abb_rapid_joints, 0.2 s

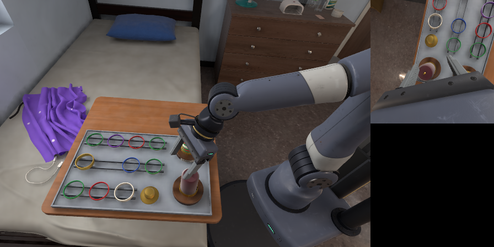R joints 23 7 103 16 49 140, 446 -115 148, 42 4 -90, 14 -99 2, 74. Torso joints 383. Base. Camera 566 165 644, -27 -62 -74, -94 33 7
MoveAbsJ [23.3,6.7,103.4,16.2,48.7,140.0], vmax, fine, tool0;
g_MoveTo 74.4;
Set_torso [382.8];
Set_base [0.0,0.0,0.0];

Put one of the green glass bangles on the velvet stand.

MoveAbsJ [26.5,14.3,97.6,17.4,48.7,136.0], vmax, fine, tool0;
Set_base [0.2,0.1,0.0];
